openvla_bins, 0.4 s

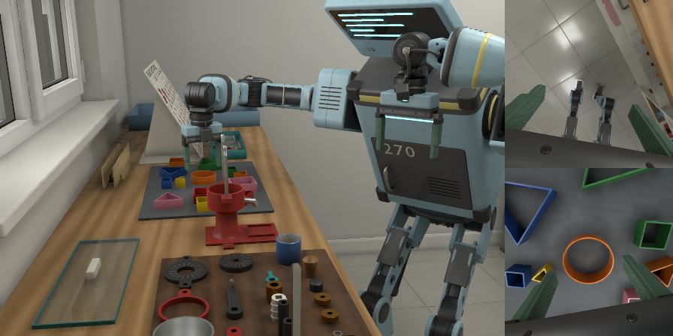R -145 -11 1557, 2 96 28, 91 -13 40, 86. L 331 -42 1130, 2 96 28, -78 -16 61, 110. Base. Camera 1328, -2 -96 -28

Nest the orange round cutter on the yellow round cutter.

127 133 130 128 128 128 198 128 128 128 128 128 128 255 128 128 128
